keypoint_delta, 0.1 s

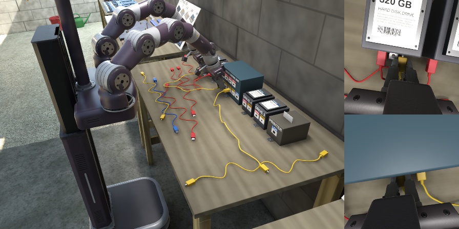R 217 682 1288, 33 94 10, 30 0 -95, 16. L 149 683 1506, 34 93 11, 29 0 -96, 16. Base. Camera 732, -3 55 83, 100 6 0

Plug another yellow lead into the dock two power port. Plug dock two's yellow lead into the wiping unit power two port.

R511499503513497489504498519 L511500503504496519513496489 B499500500
